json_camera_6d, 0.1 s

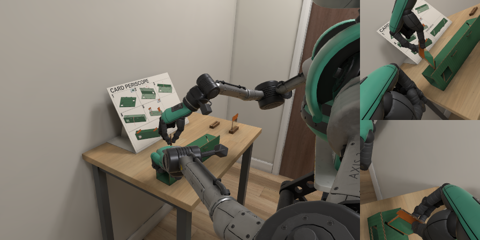R -31 67 826, -7 85 52, -100 -3 -10, 0, tips 15 39 124, 23 53 126, 6 53 125, -9 40 59, -20 37 55. L -23 158 702, -5 76 65, 32 63 -71, 0, tips 22 -46 81, 17 -49 125, 6 -43 74, -10 -40 66, -20 -32 66. Base. Camera 530, 1 -93 -38
{"right": {"position": [-0.031, 0.067, 0.826], "rotation": [0.068, 0.527, -0.847, -0.995, -0.025, -0.096], "gripper": 0.000, "thumb": [0.015, 0.039, 0.124], "index": [0.023, 0.053, 0.126], "middle": [0.006, 0.053, 0.125], "ring": [-0.009, 0.040, 0.059], "little": [-0.020, 0.037, 0.055]}, "left": {"position": [-0.023, 0.158, 0.702], "rotation": [0.946, -0.172, 0.275, 0.320, 0.630, -0.707], "gripper": 0.000, "thumb": [0.022, -0.046, 0.081], "index": [0.017, -0.049, 0.125], "middle": [0.006, -0.043, 0.074], "ring": [-0.010, -0.040, 0.066], "little": [-0.020, -0.032, 0.066]}, "base": [0.000, 0.000, 0.000]}

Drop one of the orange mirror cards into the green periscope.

{"right": {"position": [-0.031, 0.071, 0.827], "rotation": [0.068, 0.527, -0.847, -0.995, -0.025, -0.096], "gripper": 0.000, "thumb": [0.017, 0.055, 0.118], "index": [0.022, 0.045, 0.121], "middle": [0.005, 0.046, 0.121], "ring": [-0.010, 0.040, 0.058], "little": [-0.020, 0.038, 0.055]}, "left": {"position": [-0.023, 0.158, 0.702], "rotation": [0.946, -0.172, 0.275, 0.320, 0.630, -0.707], "gripper": 0.000, "thumb": [0.022, -0.046, 0.081], "index": [0.018, -0.049, 0.125], "middle": [0.006, -0.043, 0.075], "ring": [-0.010, -0.040, 0.066], "little": [-0.020, -0.032, 0.066]}, "base": [0.000, 0.000, 0.000]}
